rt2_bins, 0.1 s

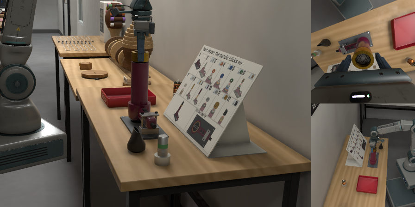R 442 -141 240, 0 0 -100, 56 83 0, 74. Base. Camera -388 -1275 471, 60 75 -27, 79 -62 3

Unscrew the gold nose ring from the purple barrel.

0 128 127 128 128 129 129 83 128 128 128
